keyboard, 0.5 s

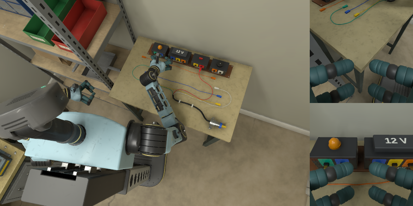R -62 910 563, 33 52 79, 93 -1 -38, 18, tips 19 -17 109, 19 17 109, -19 17 109, -19 -17 109. L -449 891 365, 78 58 24, 30 0 -95, 17, tips 19 17 109, 19 -17 109, -19 -17 109, -19 17 109. Base. Camera 983, -12 94 31, 99 13 0

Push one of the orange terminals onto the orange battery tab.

R> a96 f13 w44 i3 l1
